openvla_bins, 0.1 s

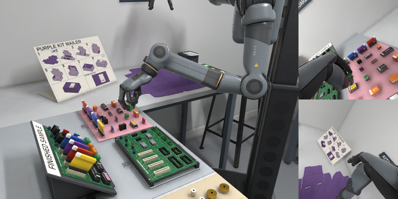R 64 -498 1378, 0 91 40, -96 -11 26, 96, tips 17 -13 122, 29 106 123, 6 107 125, -18 107 121. L -74 22 955, -9 92 39, 86 -12 49, 9, tips 17 -34 123, 25 -59 125, 6 -59 124, -13 -41 58. Base. Camera 1342, 0 -91 -41

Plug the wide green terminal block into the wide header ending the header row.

128 128 128 128 128 128 255 128 128 128 128 128 128 128 128 128 128 128 128 144 134 116 128 128 128 0 128 128 128 128 128 128 128 128 128 128 128 128 128 128 128
